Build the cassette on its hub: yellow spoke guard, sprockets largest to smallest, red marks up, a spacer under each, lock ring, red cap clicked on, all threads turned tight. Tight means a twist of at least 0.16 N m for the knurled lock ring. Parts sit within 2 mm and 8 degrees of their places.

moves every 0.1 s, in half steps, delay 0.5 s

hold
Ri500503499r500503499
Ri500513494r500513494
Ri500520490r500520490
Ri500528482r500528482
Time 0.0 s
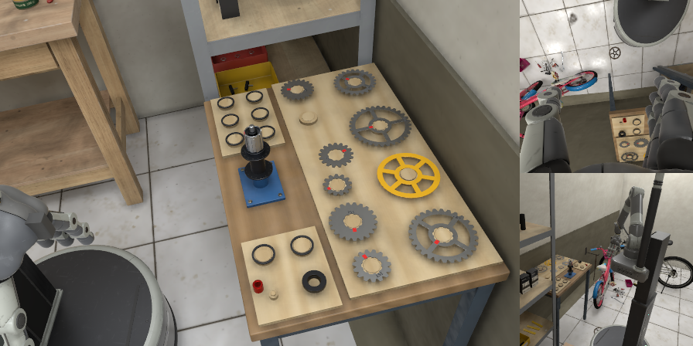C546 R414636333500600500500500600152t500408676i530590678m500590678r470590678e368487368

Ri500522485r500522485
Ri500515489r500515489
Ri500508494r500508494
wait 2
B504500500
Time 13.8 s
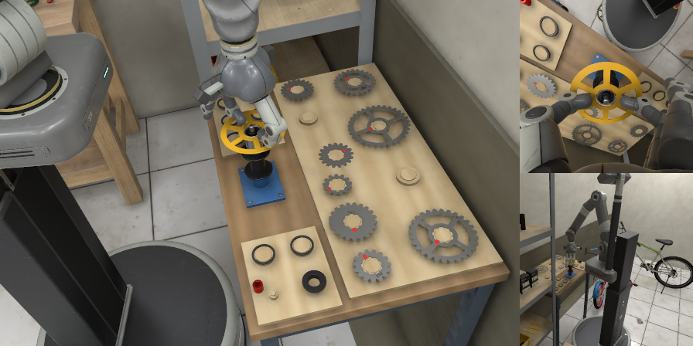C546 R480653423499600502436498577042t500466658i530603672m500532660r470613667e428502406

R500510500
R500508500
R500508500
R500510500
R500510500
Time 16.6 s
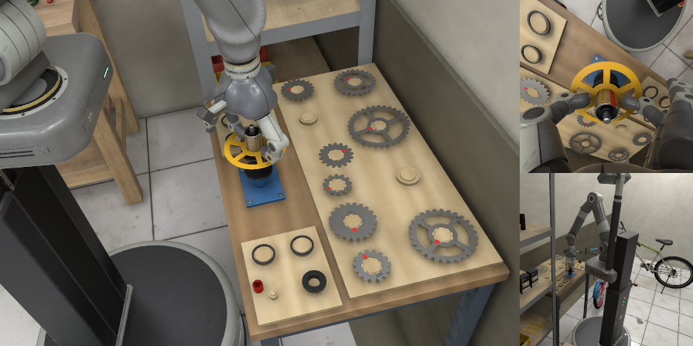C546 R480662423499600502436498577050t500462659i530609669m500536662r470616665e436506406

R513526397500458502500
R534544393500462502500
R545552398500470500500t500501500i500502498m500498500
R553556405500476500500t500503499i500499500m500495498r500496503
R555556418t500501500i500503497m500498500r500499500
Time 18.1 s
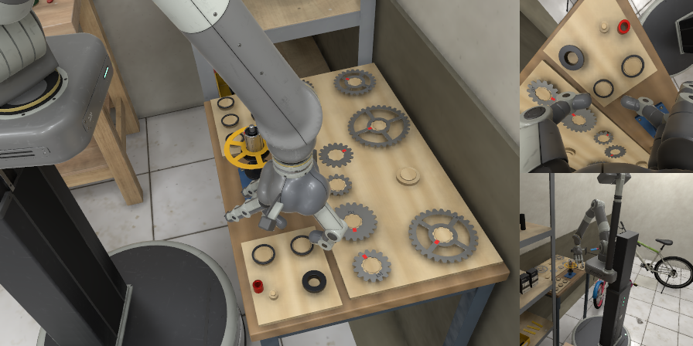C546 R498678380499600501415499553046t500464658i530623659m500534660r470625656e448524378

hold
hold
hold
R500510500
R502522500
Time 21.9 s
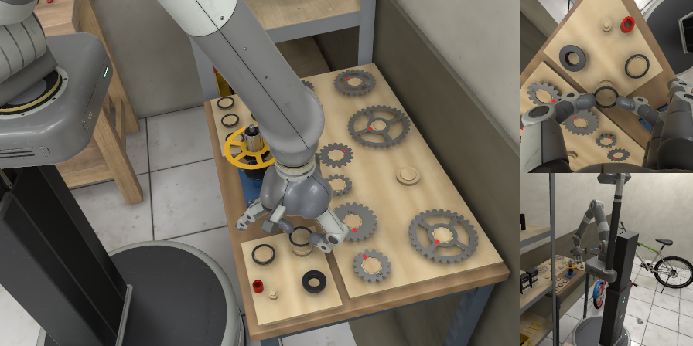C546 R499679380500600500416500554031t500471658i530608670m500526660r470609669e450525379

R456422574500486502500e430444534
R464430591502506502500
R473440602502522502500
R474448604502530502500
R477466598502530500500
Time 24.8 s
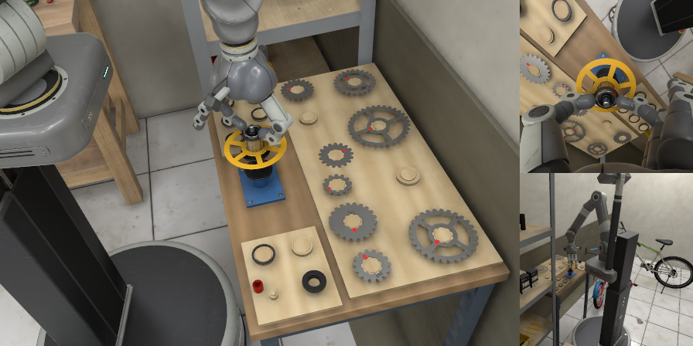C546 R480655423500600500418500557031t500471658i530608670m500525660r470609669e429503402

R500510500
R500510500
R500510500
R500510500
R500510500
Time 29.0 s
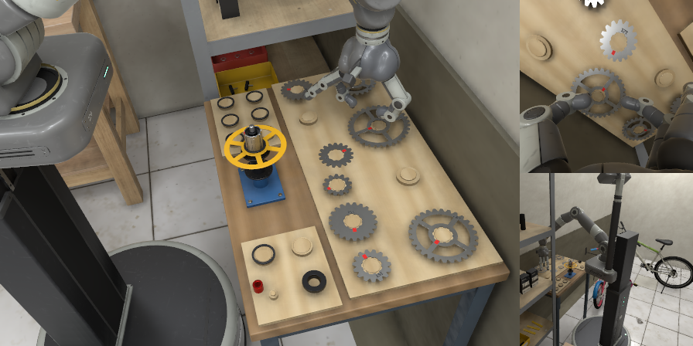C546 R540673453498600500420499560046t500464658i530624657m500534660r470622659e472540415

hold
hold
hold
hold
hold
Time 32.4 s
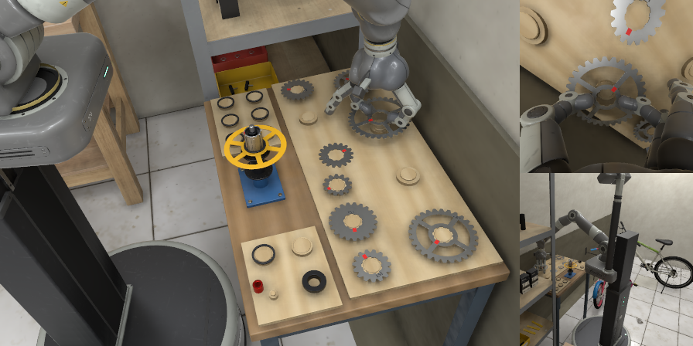C546 R546679455506600502421503562038t500468658i530606670m500530660r470610669e475547417

R491476495495500511500
R470464485497502508500
R445452474500504502500
R422440461500506500500
R406436455500508502500
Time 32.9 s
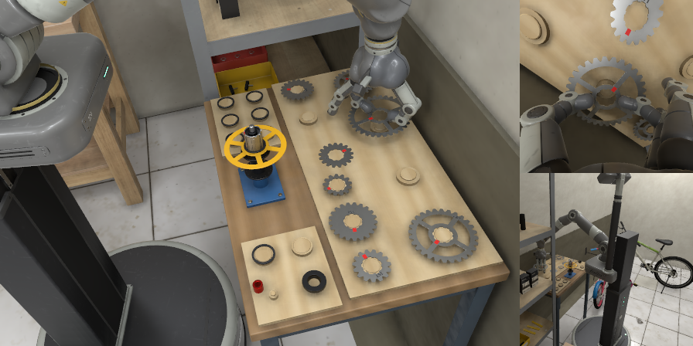C546 R546679455505600502422503562038t500468658i530600673m500530660r470604672e475547417

R401438453500508502500
R399438451500510502500
R397438450500510502500
R397440450500508502500
R395444448
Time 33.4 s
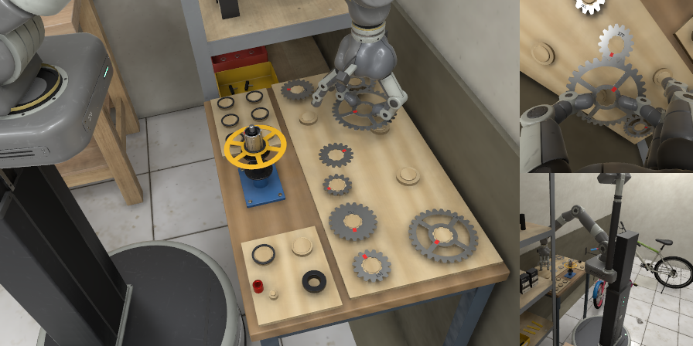C546 R534668450501600500424500564038t500468658i530600674m500530660r470603672e468534413

R395452448500502504500
R403474449
R416498455500498504500
R441522467502496502500
R466536480
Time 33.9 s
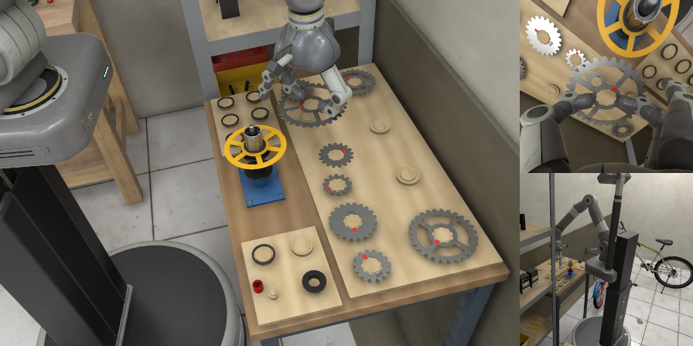C546 R506651436501600500429501571038t500468658i530600674m500530660r470603672e443510406

R485534490500498504500
R496522498
R500510502
hold
hold
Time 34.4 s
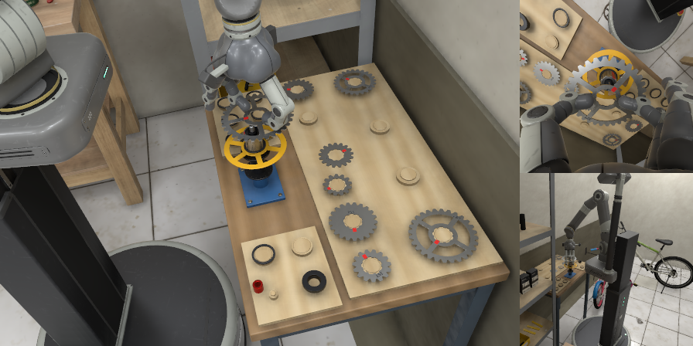C546 R482646424501600500429500570038t500468658i530600674m500530660r470603672e423500405

hold
hold
hold
R500500500500500498500
hold
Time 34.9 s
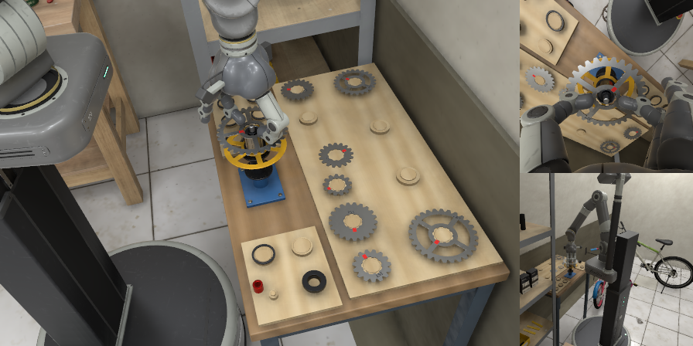C546 R480652423499600500428499570038t500468658i530600674m500530660r470603672e427501404

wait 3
R498502498
R498504498
hold
R502502500
hold
hold
R500502502
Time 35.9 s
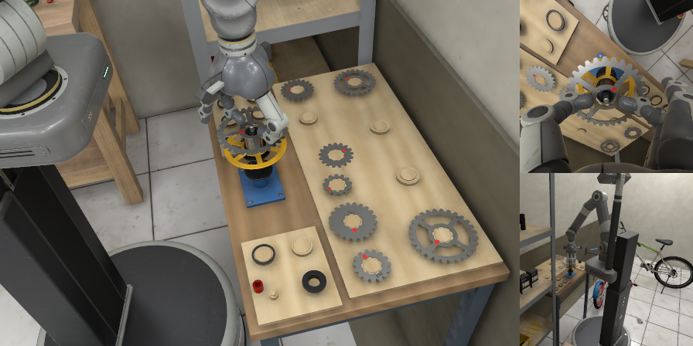C546 R480652422500600500428500570038t500468658i530600674m500530660r470603672e427501404

hold
hold
R498500498
hold
R500500498
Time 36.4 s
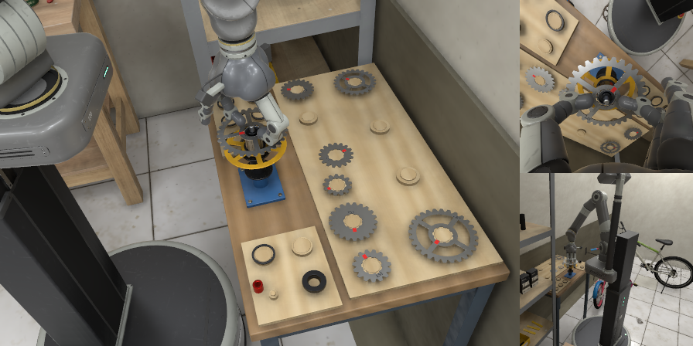C546 R480653422500600500428500570038t500468658i530600674m500530660r470603672e427502404

hold
hold
R500502500
R500504500
R500508500
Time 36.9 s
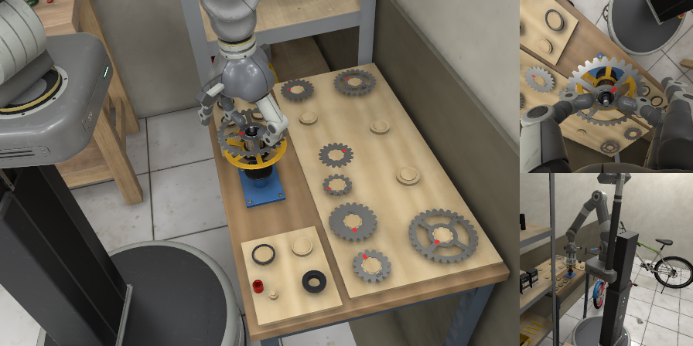C546 R480653422500600500428500570038t500468658i530600674m500530660r470603672e428502404

R500510500
R500510500
R500508500
R500508500
R500510500
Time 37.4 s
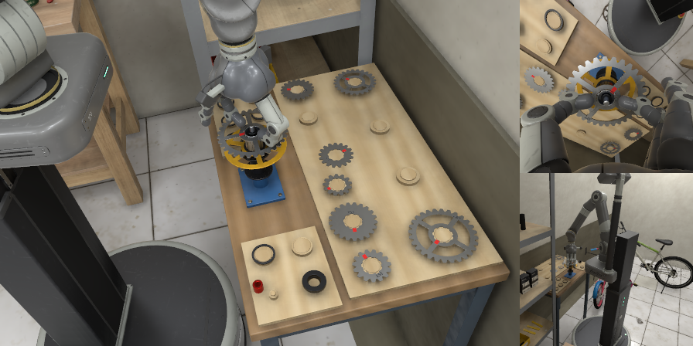C546 R480654422500600500428500570038t500468658i530600674m500530660r470603672e428502404

R500510500
R500510500
R500508500
R500508500
R500510500
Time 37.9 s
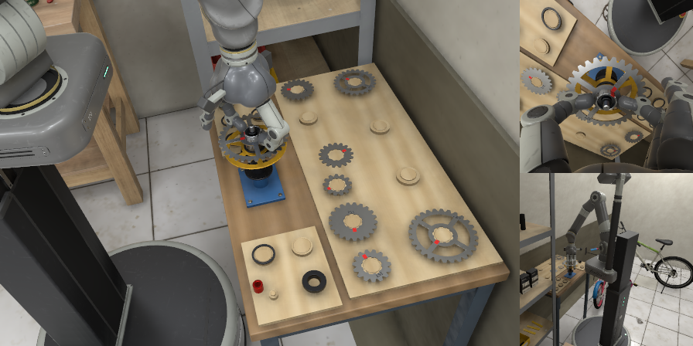C546 R480656422500600500428500570038t500468658i530600674m500530660r470603672e431503403

R500510500
R500510500
R498508500
hold
hold
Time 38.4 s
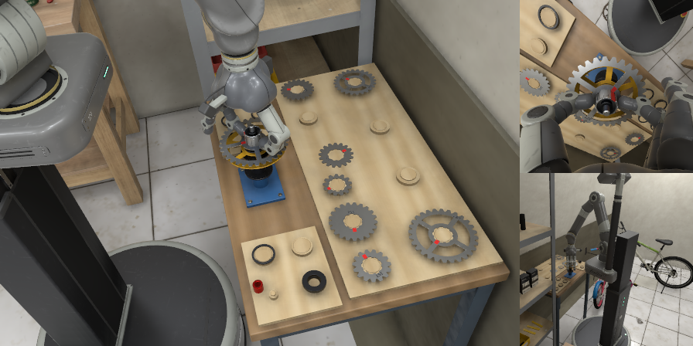C546 R480659422500600500428500570038t500468658i530600674m500530660r470603672e433505403

hold
Rt500502499m500497499r500499500
Rt500500499m500499500r500499500
Rt500498500m500502500r500501500
Rt500497500m500503500r500501500
Rt500496501m500504500
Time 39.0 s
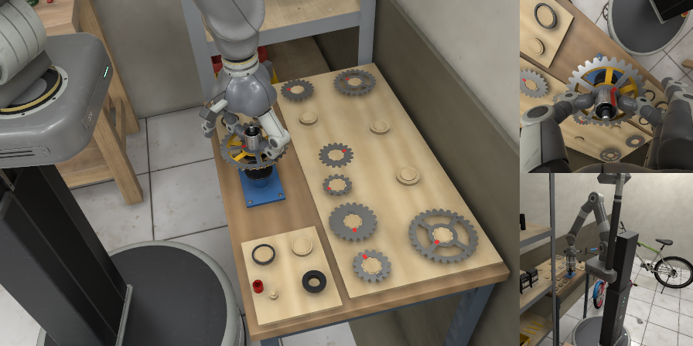C546 R480661422500600500428500570038t500468658i530600674m500530660r470603672e435506403

Rt500497500
hold
Ri500510494r500509494
Rt500499500i500515491r500513491
R502498500i500516490r500514491
R500492500i500513491r500513490
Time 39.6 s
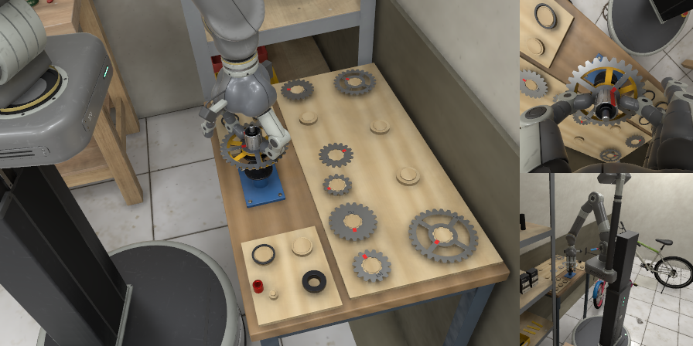C546 R480661422500600500428500570043t500466658i530600674m500533660r470604673e435506403

R500484500i500511492r500510492
R502470504500496500500
R506452515500492500500i500505496
R510458541500482500500i500502498
R504486575500470502500r500501499
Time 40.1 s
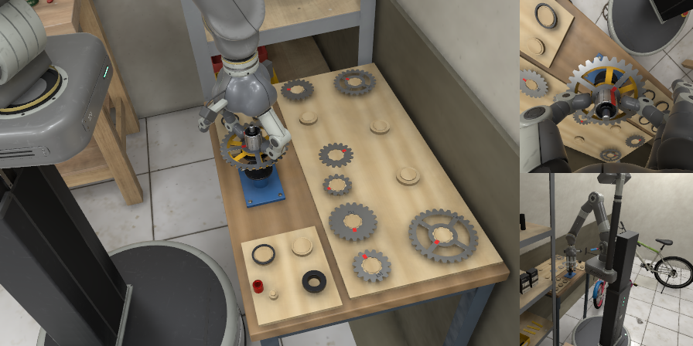C546 R480661422500600500428500570046t500464658i530613666m500534660r470614665e435506403

R493516598500466502500
R479538602500468500500i500503497
R463552595500474500500
R457562584500484500500
R455564559502500500500
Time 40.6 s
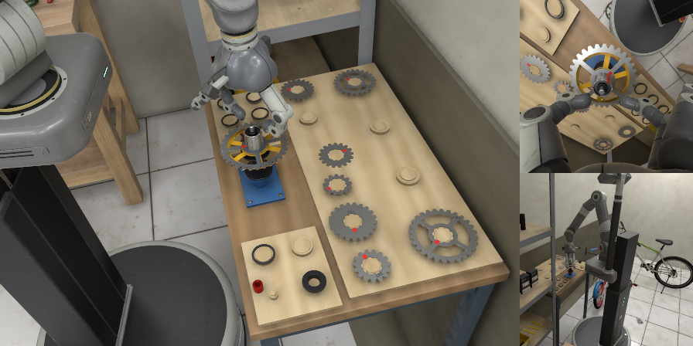C546 R481652429501600500421500561046t500464658i530624658m500534660r470624658e429502405

R455564523502518498500
R460558498502524498500
R473548491500522500500
R485538492500514500500
R494526497
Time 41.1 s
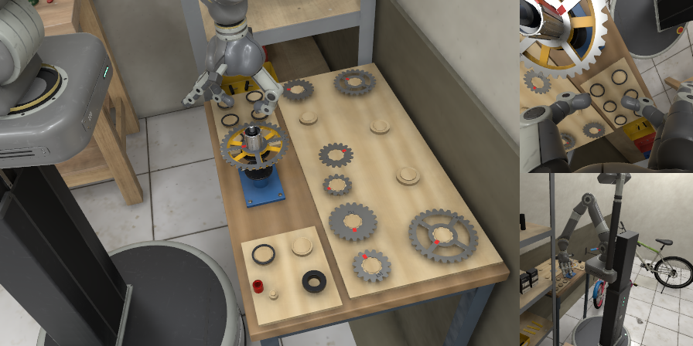C546 R473665455499600499409500542046t500464658i530622659m500534660r470625657e441508417

R498512498
hold
hold
R500500500
hold
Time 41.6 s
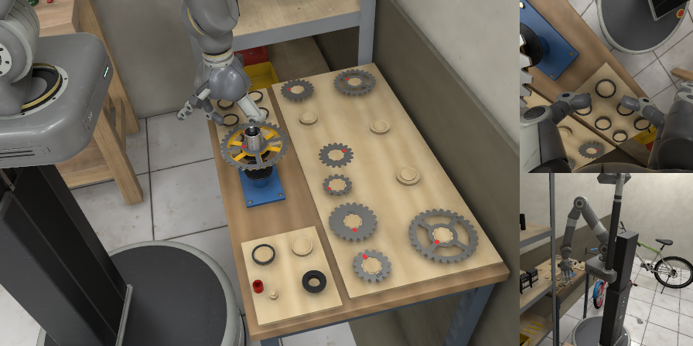C546 R465679455500600500418500557046t500464658i530622659m500534660r470625657e448514432

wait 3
R500512500
R502522498
R502526500
R502522500
R498518498
R500512500
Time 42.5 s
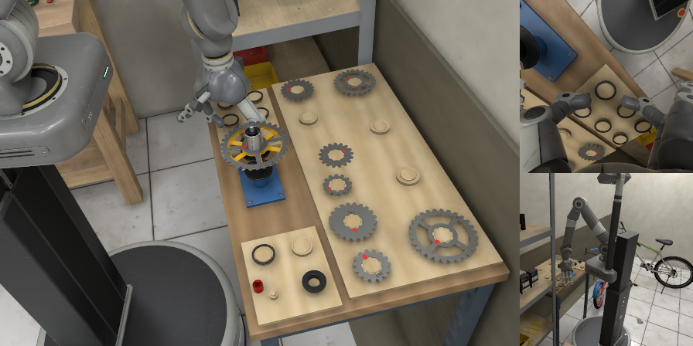C546 R465680455500600500418500557046t500464658i530622659m500534660r470625657e449515433

R500506500
R500502500
hold
hold
Rt500503500i500503497m500496500
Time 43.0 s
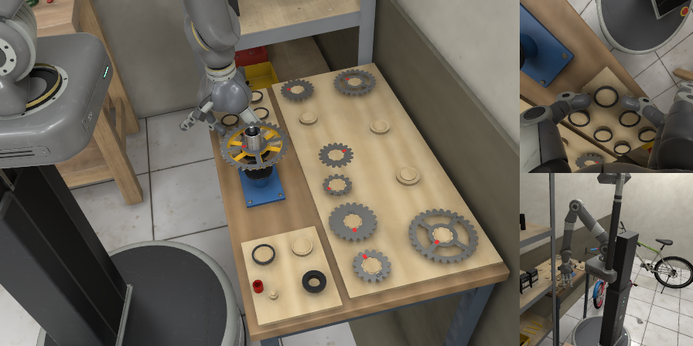C546 R465686454500600500418500557046t500464658i530622659m500534660r470625657e453520439

Rt500510500m500495500
Rm500495500
Rt500506500i500503497m500495500
Rt500499500m500499500
Rt500499499i500502498m500496498r500498502
Rt500501499i500499500m500494498r500494505
R500498500i500498502m500495498r500493506
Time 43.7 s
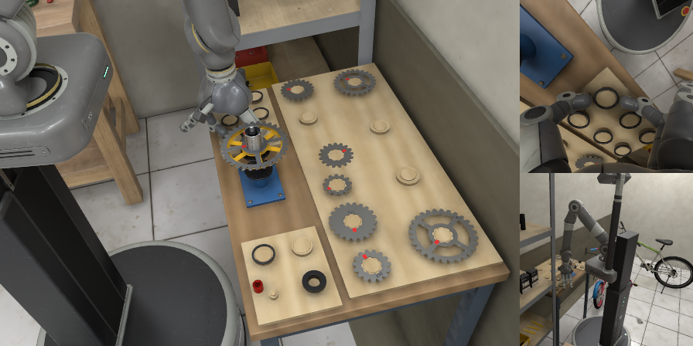C546 R465687454500600500418500557041t500466658i530622660m500531660r470625657e453521440

R500494500t500503499i500497502r500494505
R500488500i500499501r500493505
R500482500t500503499m500497499r500494504
R500478498i500501499r500495504
R500476500t500503499m500496499r500494504
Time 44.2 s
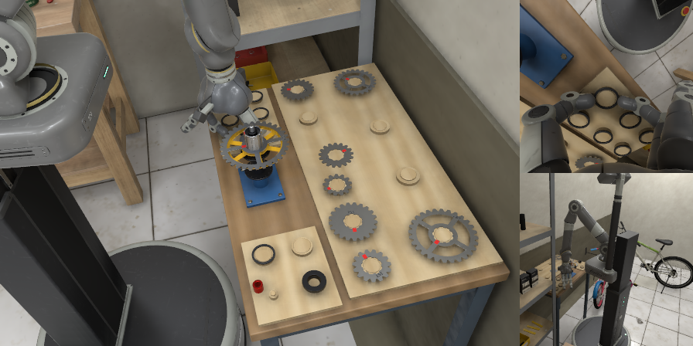C546 R465687454500600500418500557034t500470658i530618662m500528659r470621660e453521440

R500478500
R500484500i500498501r500498501
Rt500503499i500497502r500498501
Ri500496503
Ri500496503
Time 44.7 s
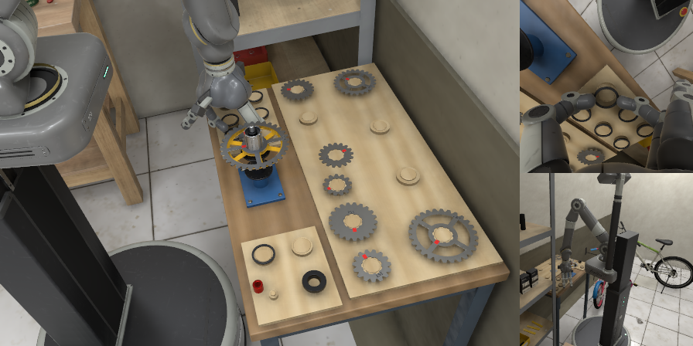C546 R466682454500600500418500557033t500471658i530615665m500527659r470613666e451518436

hold
R500496500i500499500
R502486502500498500500
R504472502500494500500i500499500
R515448508500484500500
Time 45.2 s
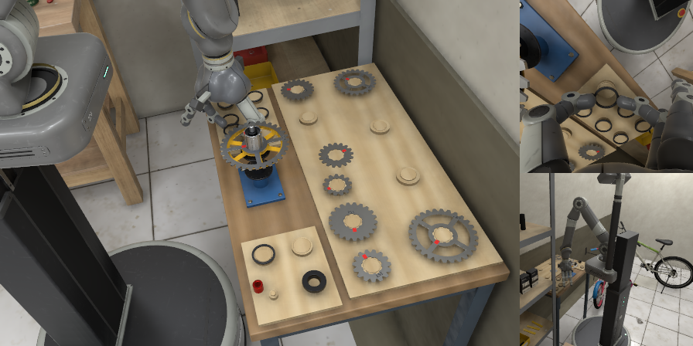C546 R465680454500600500417500557033t500471658i530612667m500527660r470608669e449515433

R529428509500478500500e462466443
R537414476500496500500e437454449
R535408435500520502500e417448453
R532412409502536502500e413454454
R527422398502546500500e420464461
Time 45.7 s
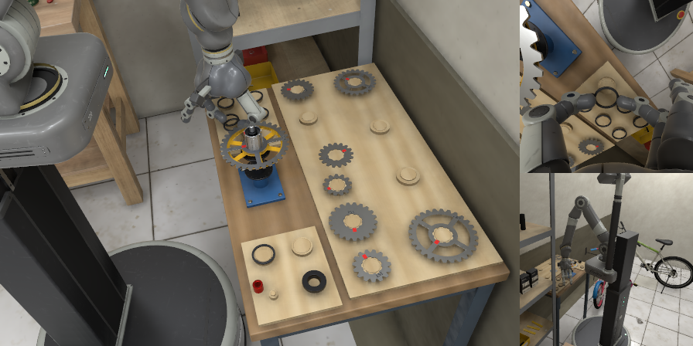C546 R466675455500600500415500553033t500471658i530609668m500527660r470608670e447513430

R525442400500546500500
R522466408498542502500
R516502431498532502500
R509532459500520500500
R504536482
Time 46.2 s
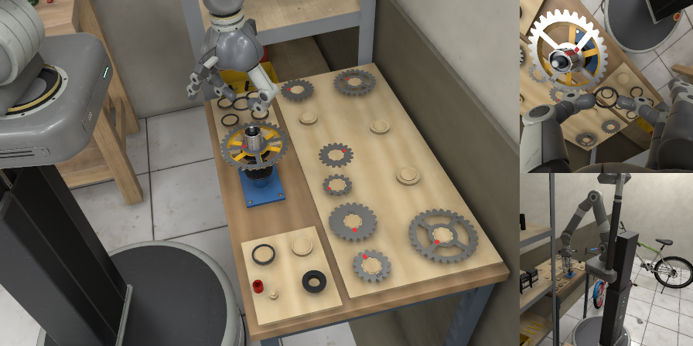C546 R475651441500600501423500563032t500471658i530609669m500527660r470608670e429501416

R501526494498502500500
R498512500
hold
hold
R500500500
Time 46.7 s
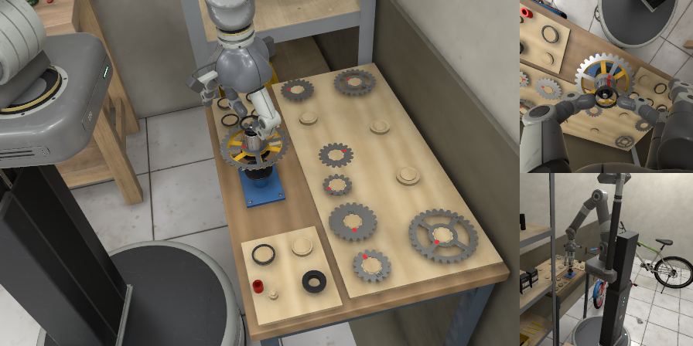C546 R480649422500600501445499583032t500471658i530609669m500527660r470608670e423499409

hold
hold
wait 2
R500502500
R500506500
R500510500
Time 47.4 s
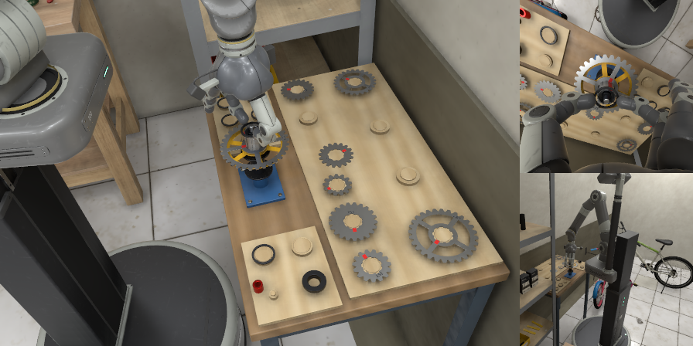C546 R480652422500600500445500583032t500471658i530609669m500527660r470608670e426500409

R500510500
R500510500
R500510500
R500510500
R500510500
R500510500
R500510500
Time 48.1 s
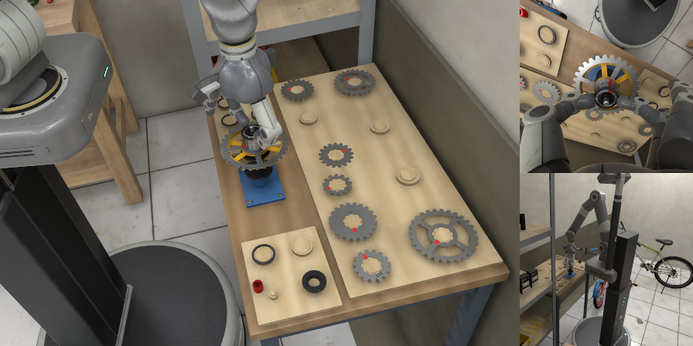C546 R480654422500600500445500583032t500471658i530609669m500527660r470608670e428501409

R500510500
R500510500
R500510500
R500510500
R500510498
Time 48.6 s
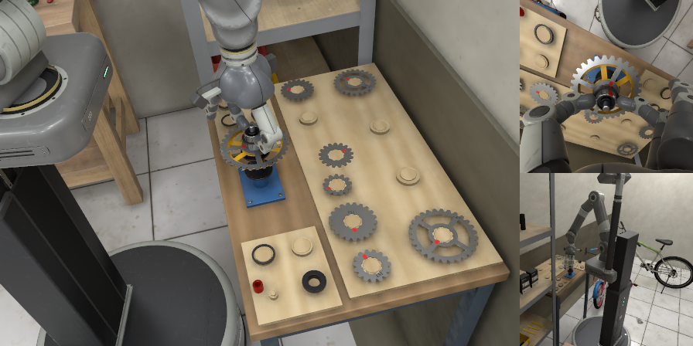C546 R480657422500600500445500583032t500471658i530609669m500527660r470608670e431502409

R500508498
hold
hold
hold
R500500500t500502499m500498499
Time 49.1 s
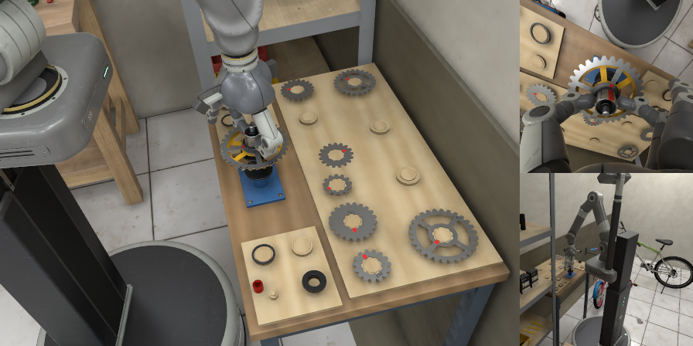C546 R480660423500600500445500583032t500471658i530609669m500527660r470608670e434504409

Rt500499500m500499500
Rt500498500m500502500
Rt500497500m500503500
Rt500495500m500505500
Rt500494500i500504497m500505500r500505497
Ri500510493m500504500r500511493
Ri500512492r500513491
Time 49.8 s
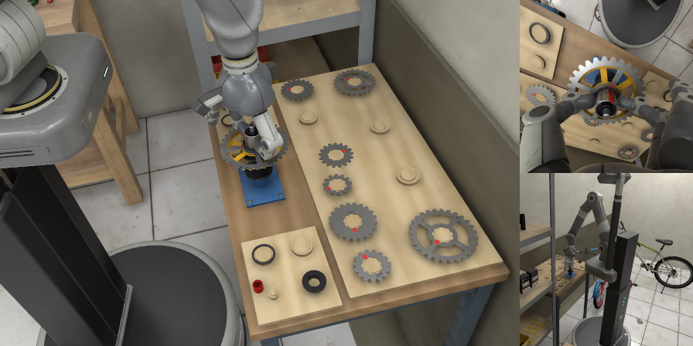C546 R480660422500600500445500583032t500471658i530609669m500527660r470608670e435504409

Ri500510493r500511492
Ri500507495r500506494
Rr500504496
R500498500i500502498r500504496
R500492500i500502498
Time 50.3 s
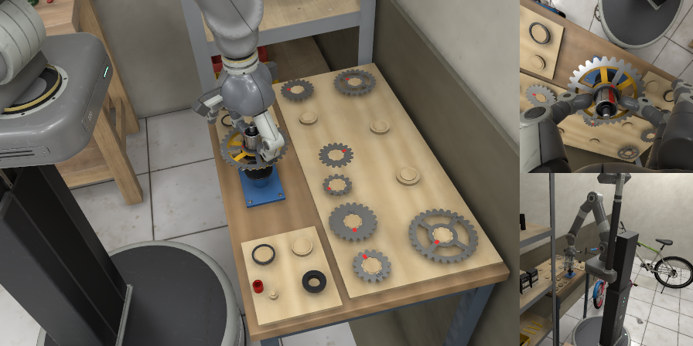C546 R480660422500600500445500583044t500465658i530615665m500533660r470615665e435504409

R500480500r500505496
R510462501500504500500r500505496
R530446503500510500500r500505496
R561456491500516500500r500502498
R594488468500522502500
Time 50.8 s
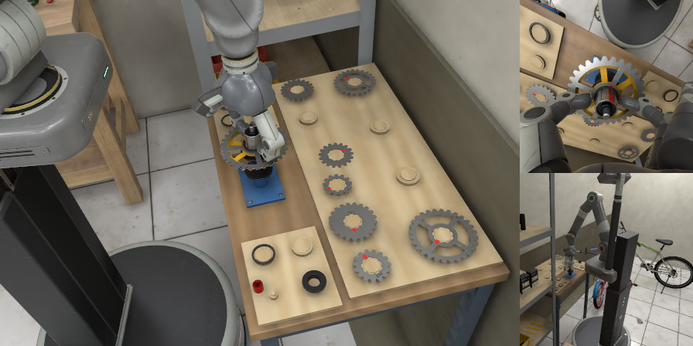C546 R480660422500600500445500583046t500464658i530624658m500534660r470620661e434504409

R612518448500522502500
R613534440500518500500
R610538438500514498500
R608540437500512498500
R610542436500510498500
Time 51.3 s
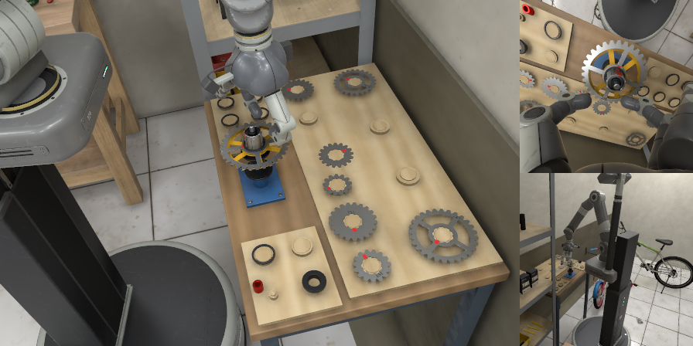C546 R489650421501600500453500588046t500464658i530625657m500534660r470625657e429502408

R610542436498510498500
R608542435498510498500
R608544437498510498500
R603544441498510498500
R593542446498510496500
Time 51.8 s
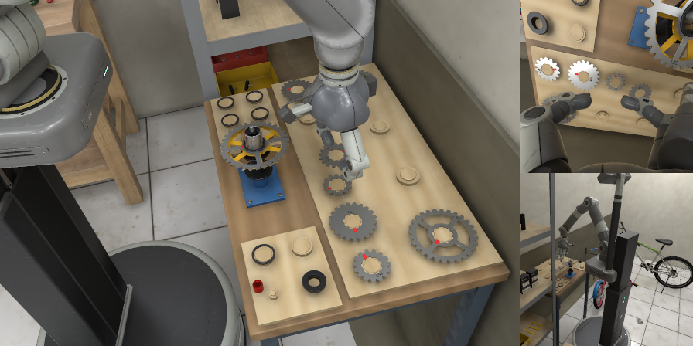C546 R520659404499600501467499594046t500464658i530625657m500534660r470625657e451517399

R577538454498508496500
R560534466500506498500
R541530478
R519524490498500496500
R504516496
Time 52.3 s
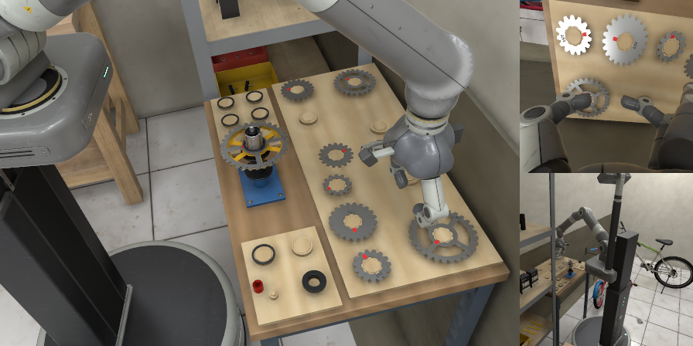C546 R550671387498600500477499597046t500464658i530625657m500534660r470625657e469542392

R500506500
hold
hold
hold
hold
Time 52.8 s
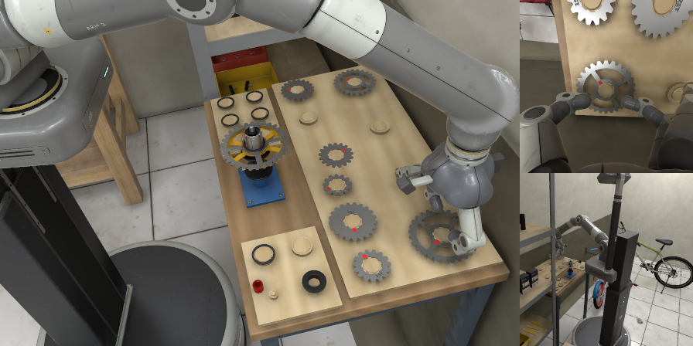C546 R561679380499600501480499598046t500464658i530625657m500534660r470625657e477560390

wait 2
R500510500500502500500
R502522500
R502526500500502500500
R500524500500502500500
R500516500
R500512500
